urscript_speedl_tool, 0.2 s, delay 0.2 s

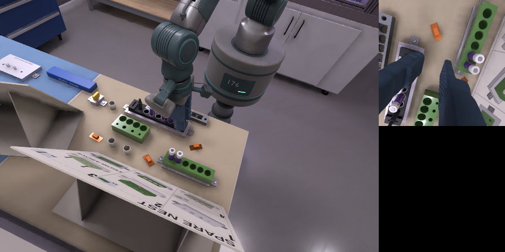R 42 482 371, 15 99 -7, -35 -1 -94, 29. Base. Camera 605, 11 79 61, 99 -14 0

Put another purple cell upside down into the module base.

speedl(in_tool([0.048, 0.059, -0.017, 0.03, -0.70, 0.01]), a=5)
rq_move(173)
set_base([0.000, 0.000, 0.00])
